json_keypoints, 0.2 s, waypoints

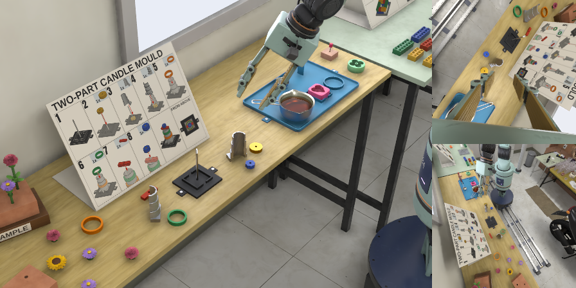R 678 87 204, 45 1 -89, 88 -14 45, 59. Camera 658 1598 1253, 6 -77 -63, -100 -9 0
{"arm": {"points": [623.7, 86.6, 311.2, 643.3, 92.8, 186.5, 713.2, 81.8, 222.1]}}

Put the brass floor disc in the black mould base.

{"arm": {"points": [627.2, 78.5, 296.0, 640.3, 90.7, 170.9, 711.2, 73.5, 201.7]}}
